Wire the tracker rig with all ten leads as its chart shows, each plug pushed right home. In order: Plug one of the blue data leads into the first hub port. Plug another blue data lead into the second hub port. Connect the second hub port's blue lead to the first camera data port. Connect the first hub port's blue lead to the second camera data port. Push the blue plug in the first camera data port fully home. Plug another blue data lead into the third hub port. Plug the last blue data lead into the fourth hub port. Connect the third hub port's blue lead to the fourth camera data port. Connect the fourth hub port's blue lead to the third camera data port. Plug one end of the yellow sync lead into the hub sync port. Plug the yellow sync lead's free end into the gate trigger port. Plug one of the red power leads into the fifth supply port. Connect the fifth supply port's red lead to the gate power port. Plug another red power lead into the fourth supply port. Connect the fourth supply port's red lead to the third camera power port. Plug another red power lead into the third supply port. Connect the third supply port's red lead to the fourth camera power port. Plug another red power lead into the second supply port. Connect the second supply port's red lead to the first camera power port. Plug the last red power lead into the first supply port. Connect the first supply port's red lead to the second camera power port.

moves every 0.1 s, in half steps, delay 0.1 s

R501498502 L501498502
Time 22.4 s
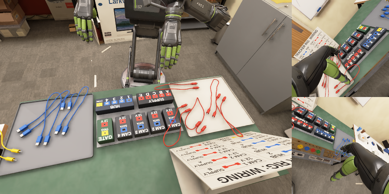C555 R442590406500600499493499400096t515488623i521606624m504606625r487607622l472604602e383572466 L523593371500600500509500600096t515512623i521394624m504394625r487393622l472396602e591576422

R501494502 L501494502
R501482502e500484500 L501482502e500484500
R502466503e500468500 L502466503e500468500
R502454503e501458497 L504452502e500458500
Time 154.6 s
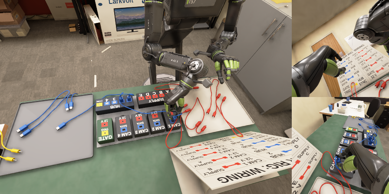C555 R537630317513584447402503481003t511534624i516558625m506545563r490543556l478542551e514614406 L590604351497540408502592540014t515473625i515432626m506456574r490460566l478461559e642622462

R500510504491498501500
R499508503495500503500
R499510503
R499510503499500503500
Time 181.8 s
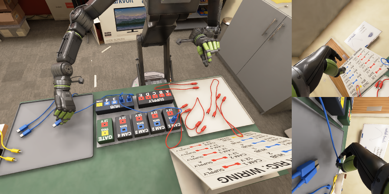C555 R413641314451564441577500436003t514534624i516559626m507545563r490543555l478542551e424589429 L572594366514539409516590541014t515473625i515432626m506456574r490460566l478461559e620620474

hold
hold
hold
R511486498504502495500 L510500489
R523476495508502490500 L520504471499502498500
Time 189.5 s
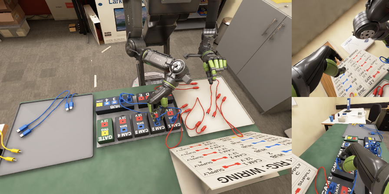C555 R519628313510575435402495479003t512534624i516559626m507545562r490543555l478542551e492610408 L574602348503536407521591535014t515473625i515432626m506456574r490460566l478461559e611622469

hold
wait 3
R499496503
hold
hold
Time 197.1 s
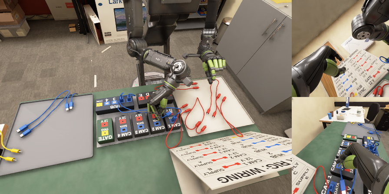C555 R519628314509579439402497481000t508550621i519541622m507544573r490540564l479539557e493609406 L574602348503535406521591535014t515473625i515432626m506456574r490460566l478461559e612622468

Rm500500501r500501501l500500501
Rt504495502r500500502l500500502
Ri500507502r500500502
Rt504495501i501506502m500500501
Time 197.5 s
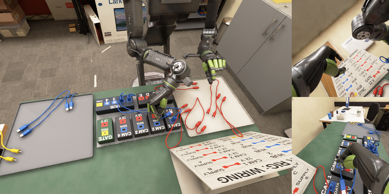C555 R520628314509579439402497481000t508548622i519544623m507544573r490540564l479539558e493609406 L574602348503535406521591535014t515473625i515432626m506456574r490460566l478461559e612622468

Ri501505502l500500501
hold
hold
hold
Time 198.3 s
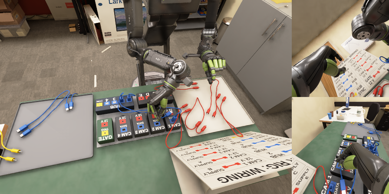C555 R520628314509579439402497481000t509547622i520546623m507544574r490540566l478539559e493609406 L574602348503535406521591535014t515473625i515432626m506456574r490460566l478461559e612622468

Rt502500500m500500497r500500497l501501498 B500491500
Rm500500497r500500497l501501498 B500482500
Ri501502501r500501498l500500498 B500473500
Rm500500498l500500498 B500465500
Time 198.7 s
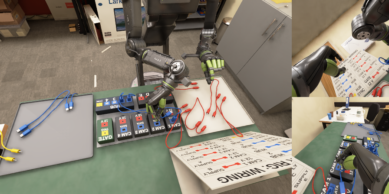C555 R517628313509579439402497481000t509548621i521545624m507544570r490540562l479540557e490609406 L572602347502535406521591535014t515473625i515432626m506456574r490460566l478461559e608622468

B500458500
Rt502497501i500503501m499500500l501500500 B500451500
Ri500504501m500500502r500499502l500500502 B500446500
Rm500500503 B500442500
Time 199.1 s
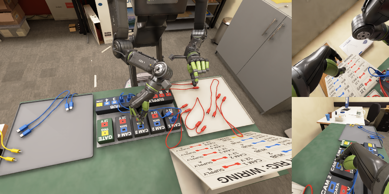C555 R495628309509579439402497481000t509547621i521546624m506544569r490541561l479540555e466609401 L550602343503535406521591535014t515473625i515432626m506456574r490460566l478461559e584622463

Rt502498501i500503501m500500503r500499503l500500502 B499438499
B499435499
B500434500
B500433500
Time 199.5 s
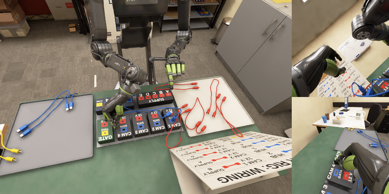C555 R472628304509579439402497481000t509546622i521546624m506544572r490540564l479540558e445609397 L527602338502535406521591535014t515473625i515432626m506456574r490460566l478461559e564622458

B500434500
B500437500
B500440500
Rm500500501 B500444500
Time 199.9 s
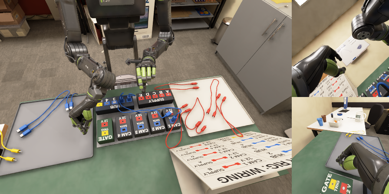C555 R440629297509579439402497481000t509546622i521546624m506544572r490540564l479540558e411609389 L495602331503535407521591535014t515473625i515432626m506456574r490460566l478461559e529622451

B500449500
B500455500
B500462500
Rl500500501 B500470500
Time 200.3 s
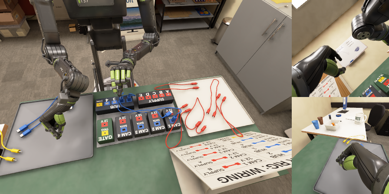C555 R420629293510579439402497481000t509546622i521546624m506544573r490540564l479540558e395609386 L475602327503535407521591535014t515473625i515432626m506456574r490460566l478461559e513622448

B500478500
B500486500
hold
hold
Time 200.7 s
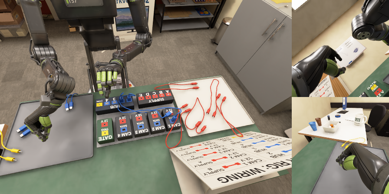C555 R410629291509579439402497481000t509546622i521546624m506544573r490540565l479540559e385609384 L465602325503535407521591535014t515473625i515432626m506456574r490460566l478461559e503622446

hold
hold
R497498502
hold
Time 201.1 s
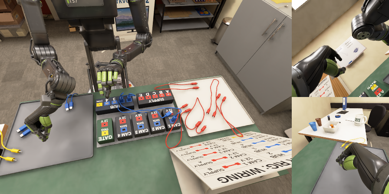C555 R411628291509579439402497481000t509546622i521546624m506544573r490540565l479540559e385609384 L466602325502535406521591535014t515473625i515432626m506456574r490460566l478461559e503622446

hold
hold
Rt502498501
hold
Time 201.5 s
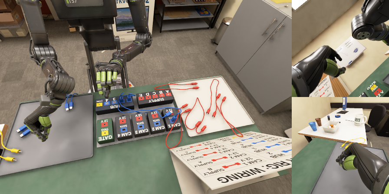C555 R411628291509579439402497481000t509546622i521546624m506544573r490540565l479540559e385609384 L465602325503535406521591535014t515473625i515432626m506456574r490460566l478461559e503622446

Ri501504501
hold
Lt500499500i500501500
L508500497502496499500
L519504493503490498500
L537508487506480499500
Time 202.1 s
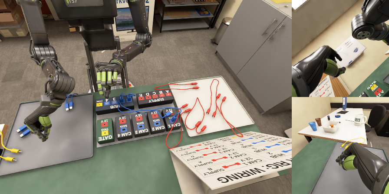C555 R411628291509579439402497481000t509545622i521545624m506544573r490540565l479540559e385609384 L466602325504536407521591536013t515473625i515433626m506456574r490460566l478461559e503622446

L551510483509472499500
L555512487509468499500
L557512493509466499500e497500488
L556514496512466500500e510496482
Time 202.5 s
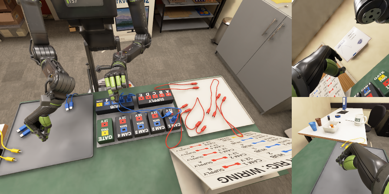C555 R411628291509579439402497481000t509545622i521545624m506544573r490540565l479540559e385609384 L477605322521541411514589544013t515473625i515433626m506456574r490460566l478461559e501623444

L559512496512466500500e503496482
L557512497513468502500e503494479
L553510498514470503500e506494475
L548508498518474503500e499496475
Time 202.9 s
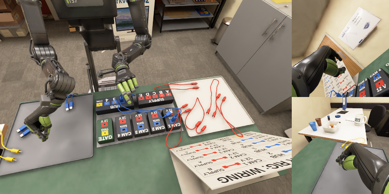C555 R411628291509579439402497481000t509545622i521545624m506544573r490540565l479540559e385609384 L492609321544550425499583555013t515473625i515433626m506456574r490460566l478461559e503621439

L544508499524480504500e494496475
L539506499528484506500e497494472
L538504500530484510500e508488464
L538504500530484510500e521482459
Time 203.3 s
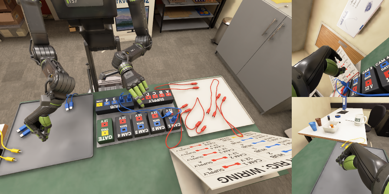C555 R411628291509579439402497481000t509545622i521545624m506544573r490540565l479540559e385609384 L502612321551564443486572569013t515473625i515433626m506456574r490460566l478461559e503620433

L539504499531484509500e518482456
L538504500531484509500
L538504500530484510500
L537506498528484511500e510478456
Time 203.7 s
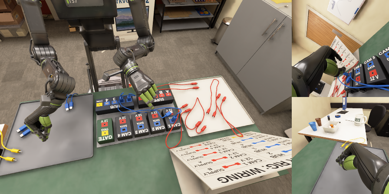C555 R411629291509579439402497481000t509545622i521545624m506544573r490540565l479540559e385609384 L510614322551577463475555580013t515472625i515433626m506456574r490460566l478461559e505617426

L537506498530484510500e523470453
L539504499530484510500e515470453
L539504499528484511500e503474456
L539506499528482511500e499474456
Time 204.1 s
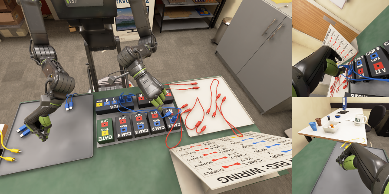C555 R411628291509579439402497481000t509545622i521545624m506544573r490540565l479540559e385609384 L518616322548587487461534586013t515472625i515433626m506456574r490460566l478461559e508612416

L538506500528482511500e499470453
L537506498526482512500e509464457
L537506498525484510500e517458459
L531504500519486507500e515466467
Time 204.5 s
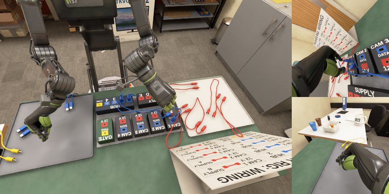C555 R411628291509579439402497481000t509545622i521545624m506544573r490540565l479540559e385609384 L526618322540591512448511584013t515472625i515433626m506456574r490460566l478461559e509605407

L519502500512490504500
L508500502507496503500
hold
hold
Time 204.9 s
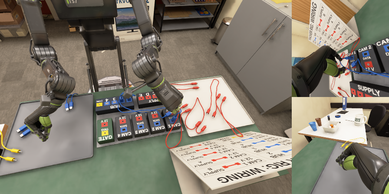C555 R411628291509579439402497481000t509545622i521545624m506544573r490540565l479540559e385609384 L531620322534591525441500581013t515472625i515433626m506456574r490460566l478461559e511600402

hold
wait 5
Ri500505502
hold
hold
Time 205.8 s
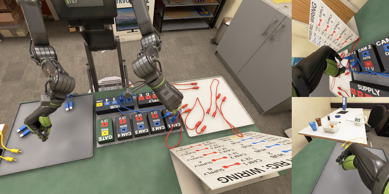C555 R411628291509579439402497481000t509546622i521546624m506544573r490540565l479540559e385609384 L531620323534591525441500581013t515472625i515433626m506456574r490460566l478461559e511600402

Ri500503501 L498502501502500496500
Rt502500500i501500500m500500499l500500499 L498508501505500492500
Rt502501500i501498499m500500498r500501499 L496516500509502485500
Rt502502500m500500497r500501498l500500498 L494526499515504479500
